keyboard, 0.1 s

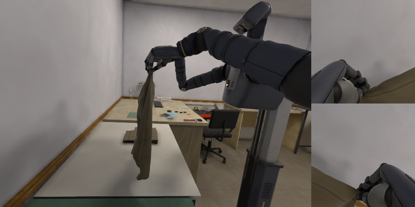R -32 -12 923, -42 90 -13, -90 -44 -9, 0, tips 13 44 124, 21 53 126, 3 50 125, -12 47 122, -27 49 110. L -11 -13 607, -38 82 43, 90 43 -3, 0, tips 12 -51 120, 21 -55 126, 4 -57 127, -13 -47 122, -28 -49 109. Base. Camera 532, 1 20 98, 100 -6 0

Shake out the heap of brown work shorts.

-
